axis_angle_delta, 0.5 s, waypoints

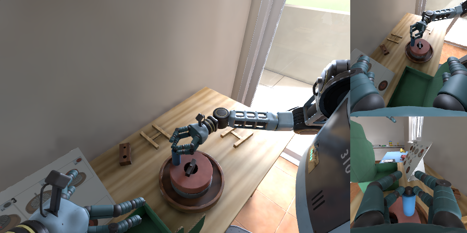R 458 -115 198, 50 86 -9, 86 -51 1, 24, tips 19 -20 132, 19 19 131, -19 17 131, -19 -16 130. L 474 179 374, 5 -79 -61, -100 -6 0, 112, tips 19 81 122, 19 -81 122, -19 -81 122, -19 81 122. Base. Camera 264 261 737, 34 -65 -68, -90 -43 -3

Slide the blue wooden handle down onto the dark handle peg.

right position: -0.1 -0.1 0.4; rotation: -0.69 0.72 0.05 1.3; gripper: 5.0; thumb: 0.0 -1.3 0.0; index: 0.0 1.4 0.0; middle: 0.0 1.8 0.1; ring: 0.0 -1.8 0.1
left position: 0.3 -0.1 -0.1; rotation: 0.31 0.95 -0.03 0.2; thumb: 0.0 0.0 0.0; index: 0.0 0.1 0.0; middle: 0.0 0.1 0.0; ring: 0.0 0.0 0.0
base: 0.0 0.0 0.0
